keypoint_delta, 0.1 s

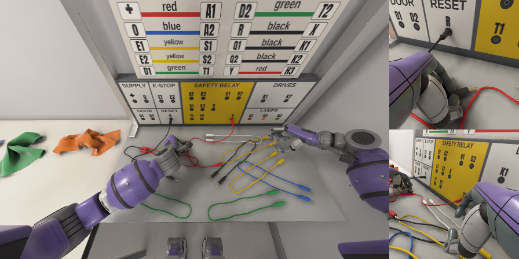R 311 446 275, -55 83 2, -54 -37 76, 12, tips 18 28 107, 18 66 107, 6 44 74, -10 40 66. L -58 545 329, 42 85 33, 61 0 -79, 0, tips 18 -35 106, 19 -56 108, 6 -43 69, -10 -41 61. Base. Head 0 52. Camera 1362, 0 79 62, 100 0 0

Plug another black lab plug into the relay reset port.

R500500500t500500500i500500500m500500499r500500499 L500501500498500503503500496t502480488i504519487m500500497r500499497 B500500500
